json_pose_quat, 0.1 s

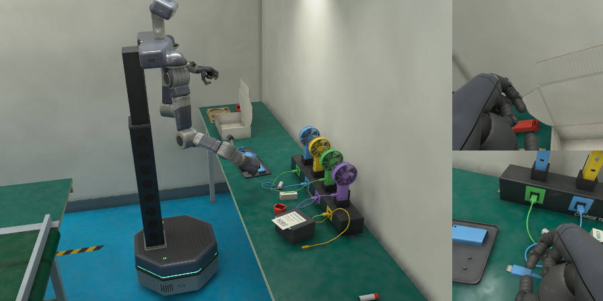R 368 -435 82, 6 48 -87, 99 -12 1, 2, tips 18 35 106, 19 58 108, 6 45 63, -10 43 56, -22 41 51. L 351 349 305, 44 -16 -89, -87 -34 -36, 17, tips 17 -25 106, 17 -70 108, 6 -44 74, -10 -41 66, -21 -39 60. Base. Camera -84 -2174 1051, 17 89 -43, 98 -21 -4
{"right": {"position": [0.368, -0.435, 0.082], "rotation": [0.165, -0.723, -0.644, -0.190], "gripper": 0.002, "thumb": [0.018, 0.035, 0.106], "index": [0.019, 0.058, 0.108], "middle": [0.006, 0.045, 0.063], "ring": [-0.010, 0.043, 0.056], "little": [-0.022, 0.041, 0.051]}, "left": {"position": [0.351, 0.349, 0.305], "rotation": [0.064, -0.787, 0.569, -0.231], "gripper": 0.017, "thumb": [0.017, -0.025, 0.106], "index": [0.017, -0.070, 0.108], "middle": [0.006, -0.044, 0.074], "ring": [-0.010, -0.041, 0.066], "little": [-0.021, -0.039, 0.060]}, "base": [0.000, 0.000, 0.000]}

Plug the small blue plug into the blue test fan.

{"right": {"position": [0.375, -0.434, 0.093], "rotation": [0.159, -0.764, -0.590, -0.207], "gripper": 0.000, "thumb": [0.019, 0.040, 0.104], "index": [0.020, 0.053, 0.105], "middle": [0.006, 0.044, 0.063], "ring": [-0.010, 0.044, 0.055], "little": [-0.021, 0.041, 0.051]}, "left": {"rotation": [0.063, -0.787, 0.569, -0.231], "ring": [-0.010, -0.040, 0.066]}}
